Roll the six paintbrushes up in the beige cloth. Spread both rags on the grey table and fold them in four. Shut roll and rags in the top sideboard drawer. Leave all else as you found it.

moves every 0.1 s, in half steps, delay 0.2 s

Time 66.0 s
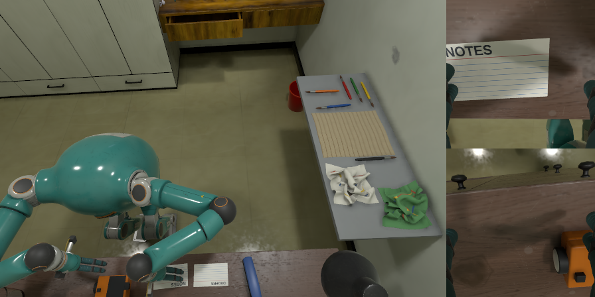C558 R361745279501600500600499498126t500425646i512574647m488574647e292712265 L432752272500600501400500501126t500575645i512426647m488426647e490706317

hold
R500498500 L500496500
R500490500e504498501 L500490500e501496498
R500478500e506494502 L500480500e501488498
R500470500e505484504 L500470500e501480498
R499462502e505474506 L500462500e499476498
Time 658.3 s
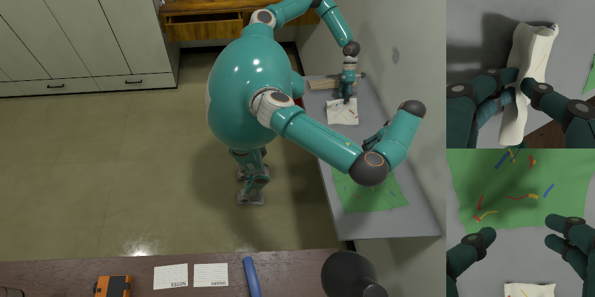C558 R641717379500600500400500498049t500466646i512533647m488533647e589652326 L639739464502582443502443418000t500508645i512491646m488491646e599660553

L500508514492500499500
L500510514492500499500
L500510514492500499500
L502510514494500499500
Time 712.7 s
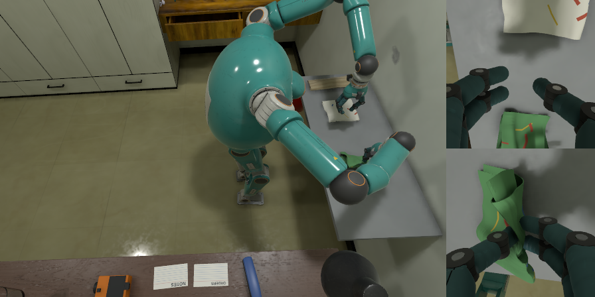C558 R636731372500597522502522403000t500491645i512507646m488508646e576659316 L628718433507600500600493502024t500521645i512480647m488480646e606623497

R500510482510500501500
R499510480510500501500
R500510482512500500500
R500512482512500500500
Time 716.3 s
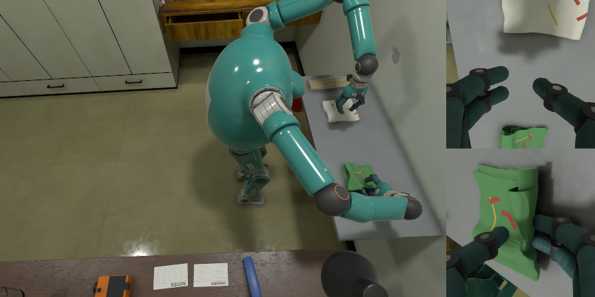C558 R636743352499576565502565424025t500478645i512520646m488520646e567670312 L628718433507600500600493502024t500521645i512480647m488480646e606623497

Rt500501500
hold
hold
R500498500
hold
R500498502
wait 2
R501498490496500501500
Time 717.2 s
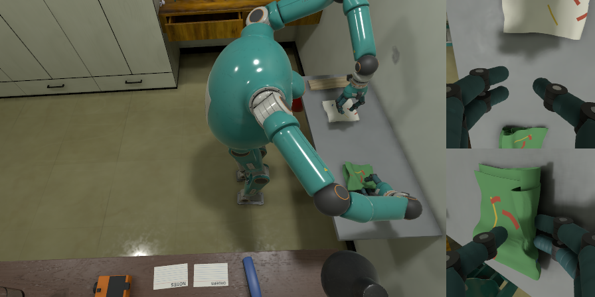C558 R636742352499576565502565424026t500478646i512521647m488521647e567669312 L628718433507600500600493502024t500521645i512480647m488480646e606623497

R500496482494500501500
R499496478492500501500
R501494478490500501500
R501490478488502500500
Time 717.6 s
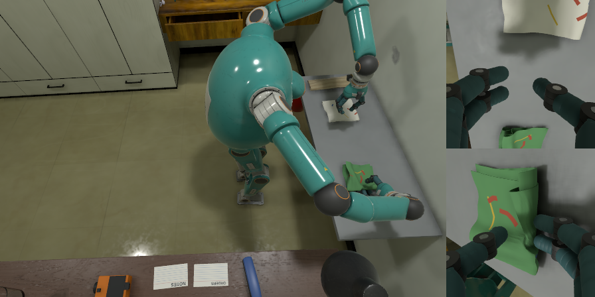C558 R636742350499578562502562422026t500478646i512521647m488521647e567669312 L628718433507600500600493502024t500521645i512480647m488480646e606623497

R501488480484502500500
R500482484482504502500
R500478488480506503500
R499476492480508503500
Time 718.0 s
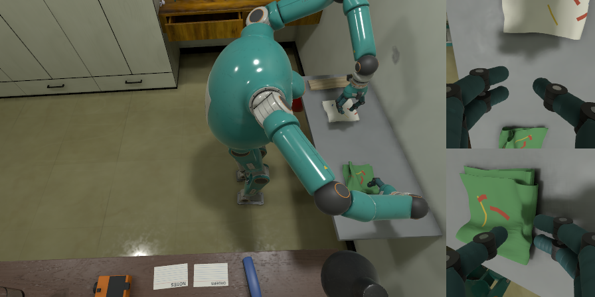C558 R636740345499584554500554416026t500478646i512521647m488521647e566665311 L628718433507600500600493502024t500521645i512480647m488480646e606623497

R499472494478510505500
R499470496478510505500
R502470498478512505500
R500472500481518507500
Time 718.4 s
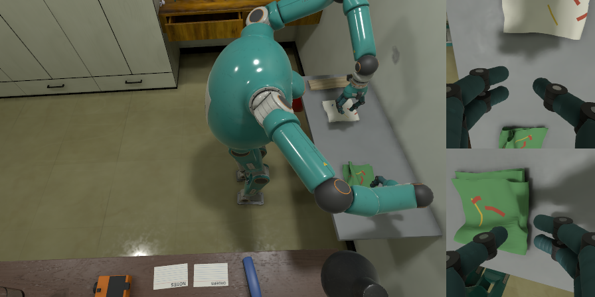C558 R636734343500592540493540409026t500478646i512521647m488521647e565659311 L628718433507600500600493502024t500521645i512480647m488480646e606623497

R498474500483522506500
R498476502485524506500
R501478506486526504500
R501480506486526504500
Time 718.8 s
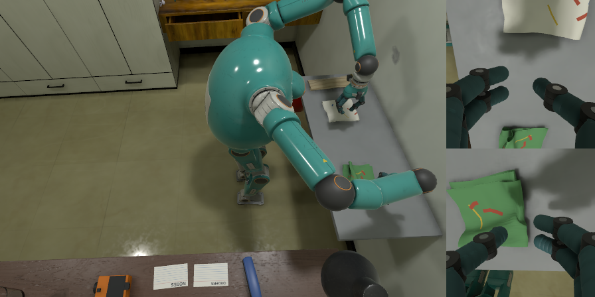C558 R636728342501596527478526406026t500478646i512521647m488521647e564655311 L628718433507600500600493502024t500521645i512480647m488480646e606623497

R499480506487526506500
R499480506489526506500
R501480506489526506500
R501480506488524504500
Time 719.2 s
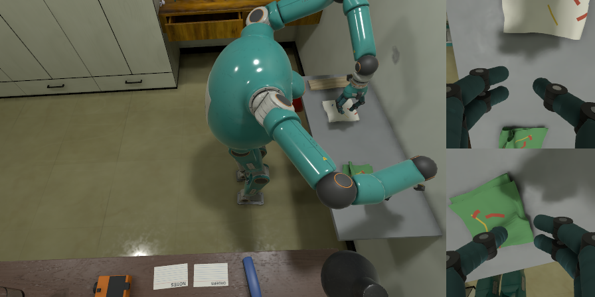C558 R636724343502599517459516410026t500478646i512521647m488521647e565652311 L628718433507600500600493502024t500521645i512480647m488480646e606623497

R499482506488522504500
R499484504490522503500
R501486504490520503500
R501492504494512503500
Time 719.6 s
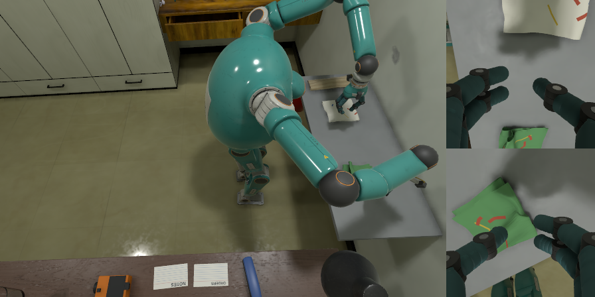C558 R636719344501600508443507418026t500478646i512521647m488521647e566651312 L628718433507600500600493502024t500521645i512480647m488480646e606623497

hold
hold
R500500498
R500500500t500496500i500504500m500504500 L500500502500502500500t500504500i500496500m500495500
R499504508500494500500t500490500i500509500m500509500 L504500516500510500500t500512500i500487500m500487500
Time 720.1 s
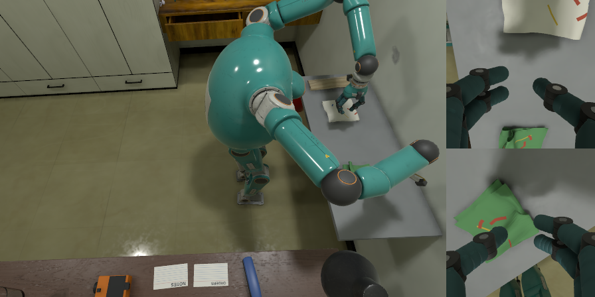C558 R636718345500600505437504423026t500478646i512521647m488521647e568651313 L628718433507600500600493502024t500521645i512480647m488480646e606623497

R496508517498488500500t500491500 L506502529500516500500t500520500i500480500m500480500
R496510519498484500500 L507502535500520502500t500525500i500475500m500475500
R495512521498482500500 L509502537500522502500
R495512521500482500500 L509502539500524502500
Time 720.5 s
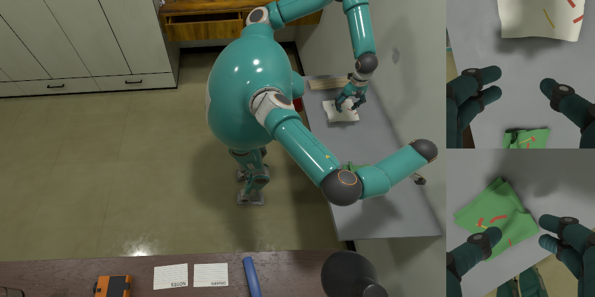C558 R635719346500600505440504420040t500470646i512528647m488528647e568651313 L628718437507600500600493496046t500532646i512469647m488469647e607623500

R495512521500482500500 L508502541502524502500
R495512523498482498500 L510500541502524502500
R495512523498482498500 L510502543500524502500
R495512525498482500500 L510502545500526502500
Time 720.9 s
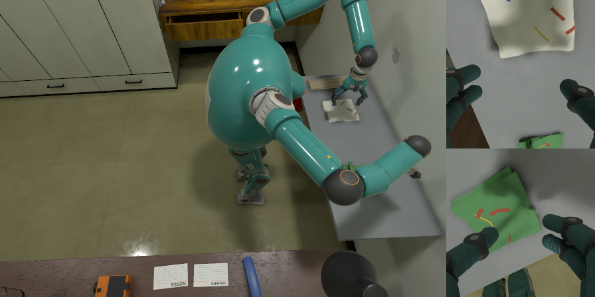C558 R634721351499600504452503412044t500468646i512530647m488530647e570652313 L630718445505600500598495478081t500550646i512452647m488451647e607625509

R495514525498480500500 L510502547500526502500
R495514525500478500500 L510502547502526502500
R493514525500480500500 L510502547502528502500
R495514525498480500500e513500506 L510502547500528502500
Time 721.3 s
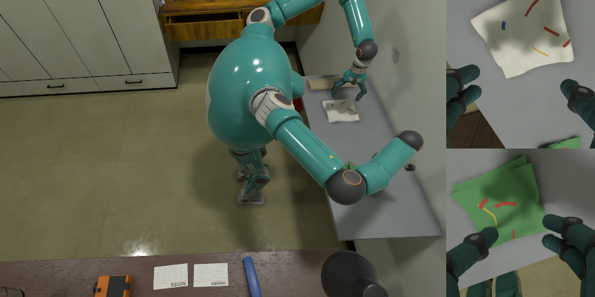C558 R633724356500600502465501406044t500468646i512530647m488530647e572654314 L632719455503600499592497460082t500550646i512451647m488451647e607627519

R495514523498480498500 L511504549500528502500
R495512521500484498500 L511504549500530500500
R492514517500486500500 L509506549502530500500e489504536
R494516515500488500500 L508506547502530500500e488504532
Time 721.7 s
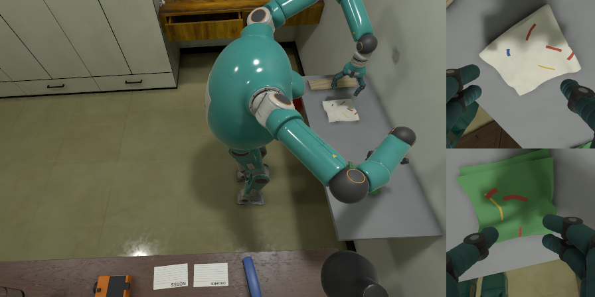C558 R632727362500600500480500402044t500468646i512530647m488530647e575655316 L634719466501600500581499441082t500550646i512451647m488451647e605629528

R495516511500490500500 L508508547500532500500e488508534
R495516509500492500500 L508510547500532500500
R493518509500492500500 L506512548500532500500
R493516509500492500500 L506508546500532498500
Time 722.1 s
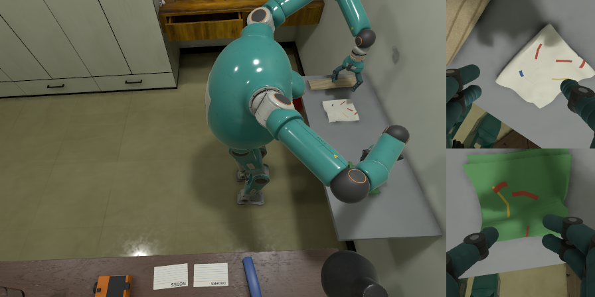C558 R631730365500600500489500401044t500468646i512530647m488530647e576657316 L636721476500600500565500424082t500550646i512451647m488451647e603630536

R493516509500492500500 L506508546500530498500
R495514511500492500500 L508508545500530500500
R495514509500494500500 L506510544502530500500
R495516507500494500500 L506512542502528500500
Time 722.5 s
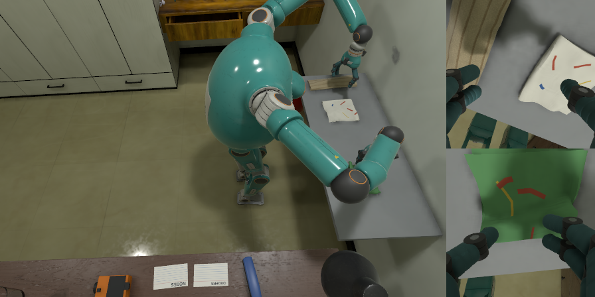C558 R629734367500600500495500400044t500468646i512530647m488530647e577658317 L637723487501600500545499411082t500550646i512451647m488451647e600633544

R493516507500494500500 L505514540500526500500
R491518505500496500500 L505516536500524498500
R490522503500496500500 L505520534500522498500
R488524504 L504524530500520500500
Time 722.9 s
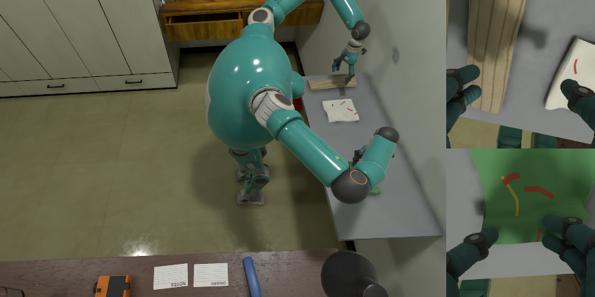C558 R628738369500600500500500400044t500468646i512530647m488530647e578660317 L639726496500600500525500403082t500550646i512451647m488451647e597636550

R486526502 L503528526500518500500e497510508
R488526500 L503528524500518500500
R488524500 L503526520500516500500
R492514499 L500516512
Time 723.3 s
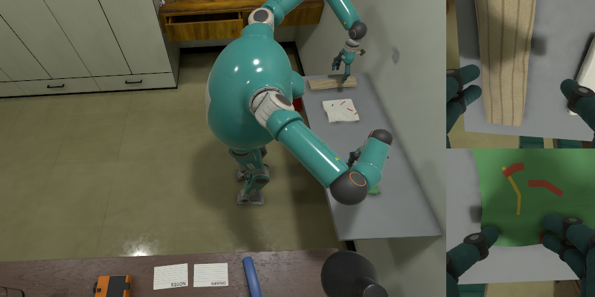C558 R626743369500600500502500400044t500468646i512530647m488530647e577662317 L639731503500600500509500400082t500550646i512451647m488451647e595638553

hold
R500500500 L500500500
hold
hold
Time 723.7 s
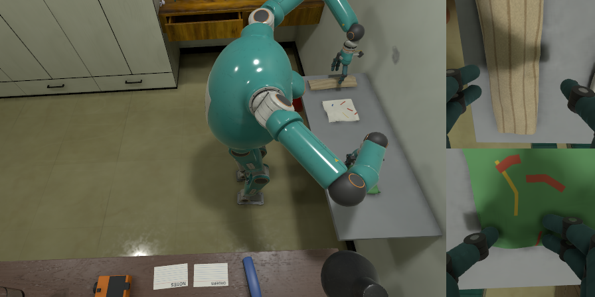C558 R624746369500600500502500400044t500469646i512530647m488530647e577664316 L639734506500600500502500400082t500550646i512451647m488451647e595640555

hold
R500486500500502500500
R500470500
R500462500500504500500
R500462500500506500500
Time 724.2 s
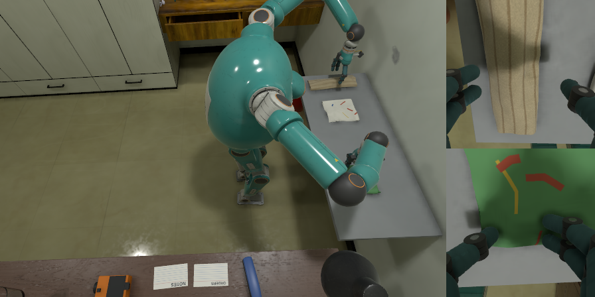C558 R624744369500600500501500400044t500469646i512530647m488530647e577663316 L640734506500600500502500400082t500550646i512451647m488451647e595640555

R498462502500510500500
R497462506500512500500
R495464509500518500500
R495466511500524500500
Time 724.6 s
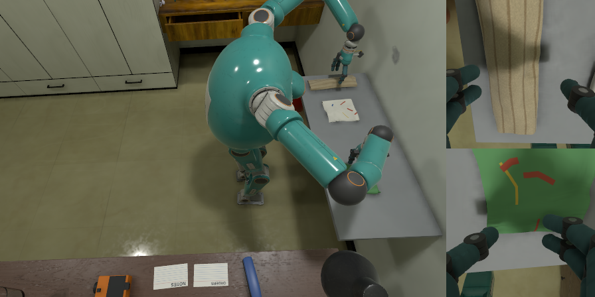C558 R624735370500600500495500400044t500469646i512530647m488530647e575659316 L640734506500600500502500400082t500550646i512451647m488451647e595640555

R494466513498528500500
R494468513498530500500
R492470513500530502500
R492470513500530500500
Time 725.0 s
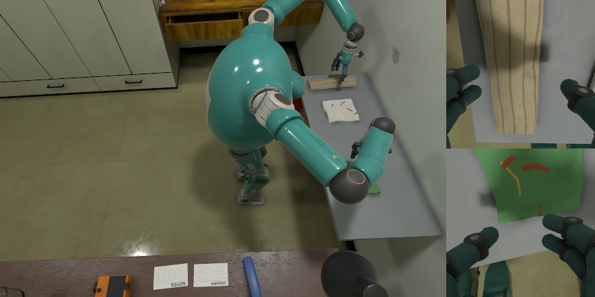C558 R623728372500600500477500403044t500469646i512530647m488530647e575656316 L640734506500600500502500400082t500550646i512451647m488451647e595640555

R494470513500528500500
R494470513500528500500
R494472513500526500500
R494474513500524500500
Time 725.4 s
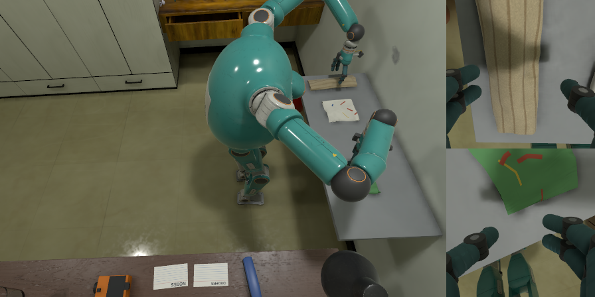C558 R621721375500600500456500410044t500469646i512530647m488530647e576654316 L640734506500600500502500400082t500550646i512451647m488451647e595640555

R493476511500524500500
R495478511500522502500e504486503
R497486506500512500500
R498496502500504500500
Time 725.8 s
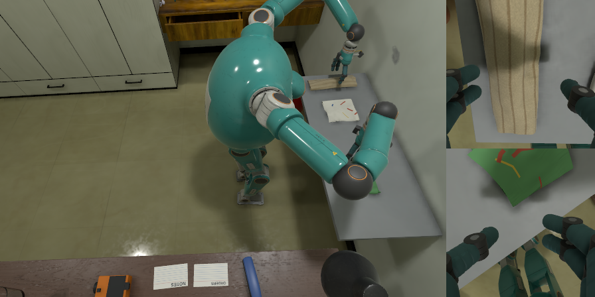C558 R619715378500600500440500420044t500469646i512530647m488530647e576652317 L640734506500600500502500400082t500550646i512451647m488451647e595640555

hold
hold
L499510504t500503500i500496500m500496500
L499520508500498500500t500505500i500495500m500495500
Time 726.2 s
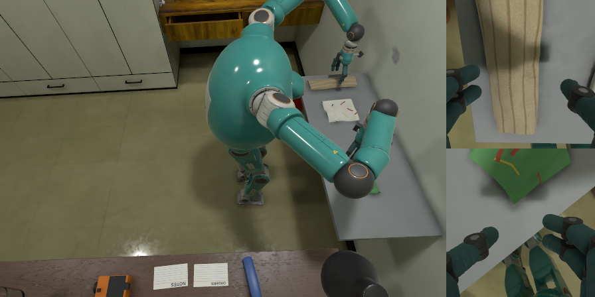C558 R619714378500600500437500422044t500469646i512530647m488530647e576650317 L640734506500600500502500400082t500550646i512451647m488451647e595640555

L499524510500496500500
L497524510500494500500
L497528508
L499530506500496500500
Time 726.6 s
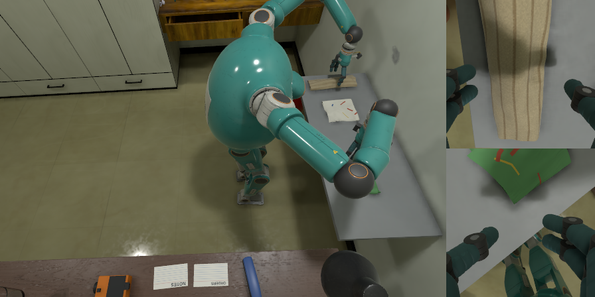C558 R619714378500600500437500422044t500469646i512530647m488530647e576650317 L639738507500600500504500400091t500555646i512447647m488447647e595642555

L499530504
L500528502
L500526502
L500522500
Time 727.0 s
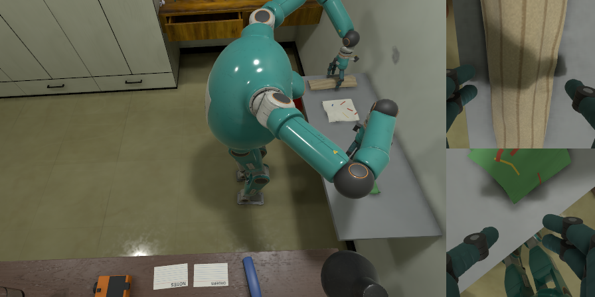C558 R619714378500600500437500422044t500469646i512530647m488530647e576650317 L639745509500600500506500400091t500555646i512447647m488446647e596645555

L500514500
hold
hold
hold
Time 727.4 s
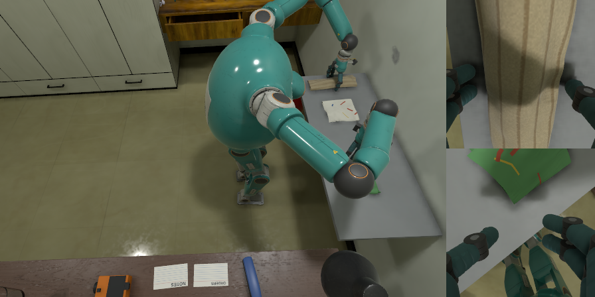C558 R619714378500600500437500422044t500469646i512530647m488530647e576650317 L639749509500600500506500400092t500555646i512447647m488446647e597648555

Lt500493500i500504500m500505500
hold
Li500504500m500505500
Lt500498500i500504500m500505500
Li500504500m500505500
Lt500499500i500505500m500505500
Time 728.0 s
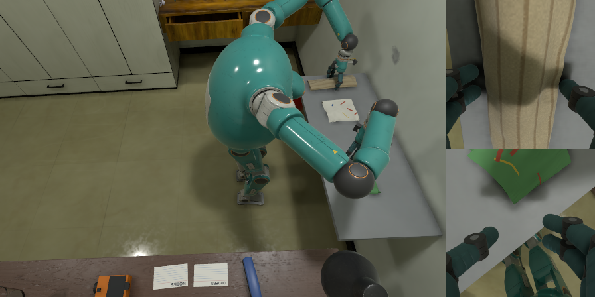C558 R619714378500600500437500422044t500469646i512530647m488530647e576650317 L639749509500600500506500400081t500549646i512450647m488451647e597648555

Lt500498500i500505500m500505500
Lt500497500i500505500m500505500
Lt500497500i500505500m500505500
Lt500497500i500505500m500505500
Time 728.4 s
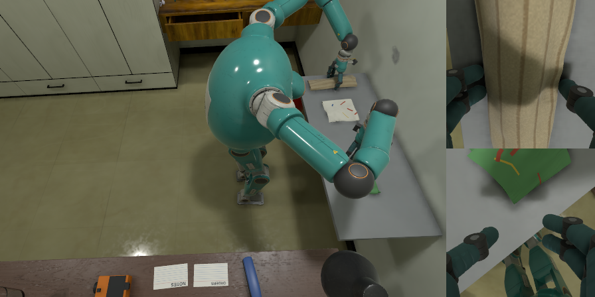C558 R619714378500600500437500422044t500469646i512530647m488530647e576650317 L639749509500600500506500400074t500547646i512456647m488457647e597648555

Lt500497500i500505500m500505500
Lt500496500i500505500m500505500
Lt500495500i500505500m500505500
Lt500495500i500505500m500505500
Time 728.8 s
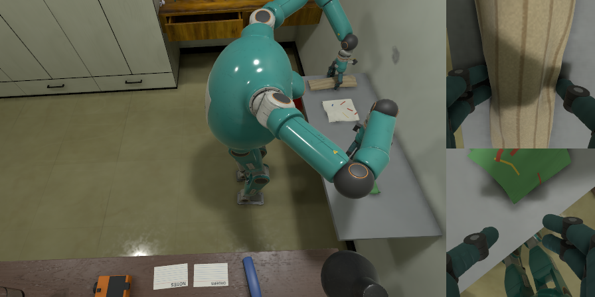C558 R619714378500600500437500422044t500469646i512530647m488530647e576650317 L639749509500600500506500400065t500544646i512461647m488463647e597648555

Lt500495500i500505500m500505500
Lt500495500i500505500m500505500
Lt500495500i500505500m500505500
Lt500495500i500505500m500505500
